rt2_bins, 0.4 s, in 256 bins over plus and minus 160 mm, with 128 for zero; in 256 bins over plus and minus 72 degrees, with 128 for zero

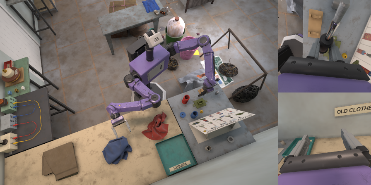R 385 -561 318, 96 -24 -10, -24 -97 4, 94. L 545 253 132, 8 19 -98, 93 -37 1, 29. Base. Camera 669 -532 1488, -36 21 -91, 64 76 -8

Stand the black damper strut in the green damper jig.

0 128 128 128 128 128 128 0 137 106 141 154 118 126 213 128 128 128
